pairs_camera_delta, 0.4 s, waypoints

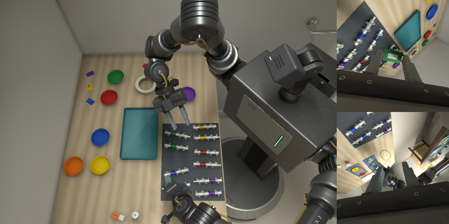R 44 43 1015, 41 86 30, 89 -31 -33, 42. L 12 270 1063, -24 -20 95, -57 -76 -31, 44. Base. Camera 1251, -5 -47 -88

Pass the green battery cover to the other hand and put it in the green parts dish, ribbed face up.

R: position x=-69 y=-75 z=+82 rotation rx=-27.0 ry=+4.4 rz=-0.1 | L: position x=-25 y=-162 z=+26 rotation rx=+25.9 ry=-10.5 rz=+4.1 grip=-10 | base forward=+0 left=+0 turn_left=+0.0
